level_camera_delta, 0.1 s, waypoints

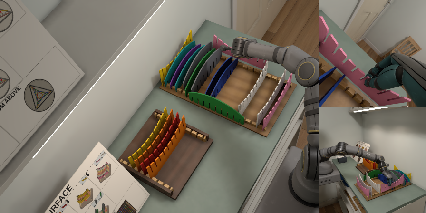R 168 1372 1125, -2 100 7, 55 -5 83, 0, tips 12 34 105, 18 46 106, 3 47 105. Base. Camera 1453, -11 83 55, 99 14 0

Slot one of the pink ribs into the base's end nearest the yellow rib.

R498403498502499502500t502514495i499491496m500497499 B500500500
